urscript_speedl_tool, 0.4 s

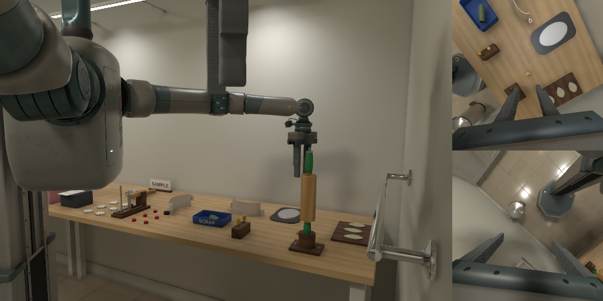R -4 -37 376, 0 100 0, -14 0 99, 128. L 300 237 1277, 0 100 0, 78 1 63, 45. Base. Camera 491, 0 11 99, 100 0 0

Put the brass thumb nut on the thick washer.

speedl(in_tool([0.000, 0.000, 0.000, 0.00, 0.00, 0.00]), a=5) # right
rq_move(0) # right
speedl(in_tool([0.006, 0.004, 0.232, 0.00, 0.00, 0.00]), a=5) # left
rq_move(165) # left
set_base([0.000, 0.000, 0.000])
